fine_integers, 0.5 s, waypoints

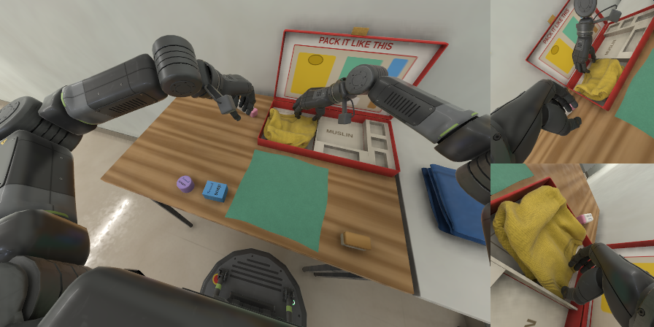R 677 -75 30, 35 -4 -94, 14 99 0, 41, tips 14 19 124, 21 75 125, 4 75 125, -13 76 122, -28 78 109. L 516 130 143, 20 -1 -98, -80 57 -18, 18, tips 15 -30 125, 21 -63 126, 4 -63 125, -12 -64 121, -28 -66 109. Base. Camera 148 20 456, 53 16 -83, 24 -97 -4
67687,-7500,3022,1906,27792,-298,4140,1439,1865,12442,2091,7510,12544,406,7502,12520,-1286,7606,12180,-2758,7765,10923,51589,13000,14325,-13695,26261,-1605,1778,1472,-3047,12482,2138,-6345,12569,376,-6306,12497,-1229,-6427,12143,-2777,-6610,10905,0,0,0

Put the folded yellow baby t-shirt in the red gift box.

67813,-7547,2374,1909,27792,-296,4146,1452,1838,12443,2087,7548,12541,410,7536,12522,-1290,7612,12177,-2751,7811,10920,51600,12939,14324,-13692,26298,-1548,1841,1470,-3060,12482,2138,-6312,12570,378,-6312,12494,-1225,-6340,12138,-2765,-6558,10901,8,16,0
